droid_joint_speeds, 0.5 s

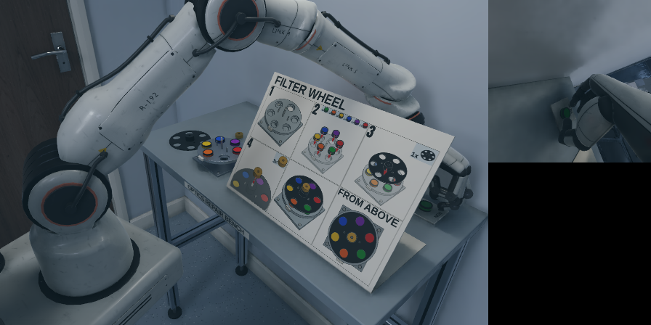R joints 31 43 78 -64 59 51, 595 -474 873, -27 -7 -96, 26 -97 -1, 18, tips 24 39 155, 24 94 157, 9 62 105, -14 57 93, -30 55 84. Torso joints 488. Base. Camera -191 -490 1408, 71 46 -53, 55 -84 0

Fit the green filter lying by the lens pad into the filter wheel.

[0.00, 0.01, 0.00, 0.00, 0.00, 0.01, 0.95, 0.000, 0.011, 0.000, 0.002, -0.015, 0.000, 0.000, 0.000, 0.000, 0.000, 0.000, 0.000, 0.000, 0.000, 0.000, 0.000, 0.000, 0.000, 0.000]
